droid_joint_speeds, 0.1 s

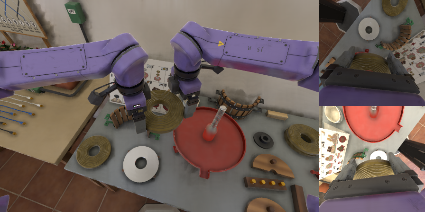R joints 115 32 80 104 76 108 105, 451 -74 361, 1 -1 -100, -94 -35 0, 94. L joints 112 36 86 115 74 111 152, 396 72 361, -1 1 -100, 94 34 0, 94. Torso joints 797. Base. Head 0 52. Camera 126 0 756, 62 0 -79, 0 -100 0

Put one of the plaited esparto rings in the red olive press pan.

[0.00, 0.00, 0.00, 0.00, 0.00, 0.00, 0.00, 0.00, 0.00, 0.00, 0.00, 0.00, 0.00, 0.00, 0.00, 0.00, 0.000, 0.000, 0.000, -0.10, 0.00, 0.00]
